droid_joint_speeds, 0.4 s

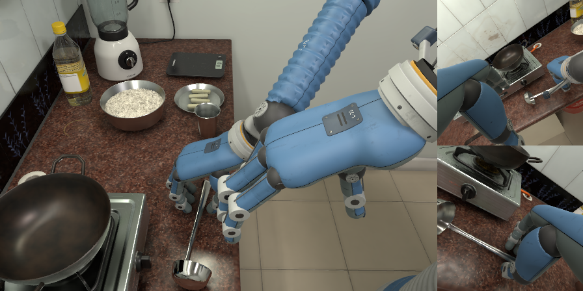R joints 97 12 48 72 -118 -45 93, 875 -114 27, 4 -1 -100, 99 -16 4, 35, tips 26 46 197, 37 107 199, 7 107 199, -22 108 194. L joints 152 -12 11 106 -35 -9 50, 716 105 313, 0 0 -100, -100 0 0, 154, tips 27 17 196, 37 -167 198, 7 -168 200, -22 -169 194. Torso joints 326. Camera 829 437 749, 0 -73 -69, -100 -1 1

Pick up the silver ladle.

[-0.01, -0.01, 0.02, -0.06, 0.15, 0.01, -0.15, 0.74, -0.001, -0.003, -0.002, 0.000, 0.003, 0.002, 0.000, 0.000, 0.000, 0.000, 0.000, 0.000, 0.00, 0.00, 0.00, 0.00, 0.00, 0.00, 0.00, 0.00, 0.000, 0.000, 0.000, 0.000, 0.000, 0.000, 0.000, 0.000, 0.000, 0.000, 0.000, 0.000, 0.000]
